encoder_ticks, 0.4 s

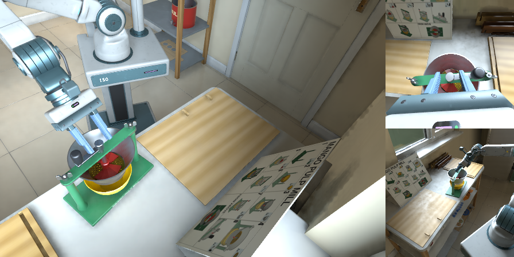R joints 77 61 87 105 124 -43 -10, 617 -131 212, 52 32 -79, 52 -86 -1, 46. Torso joints 480. Base. Camera 1032 -101 724, -57 32 -76, 39 92 9
2924,2739,3033,3243,3459,1561,1938,46,480,0,0,2048

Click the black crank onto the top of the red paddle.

2931,2725,3070,3221,3489,1523,1929,51,480,0,0,2048
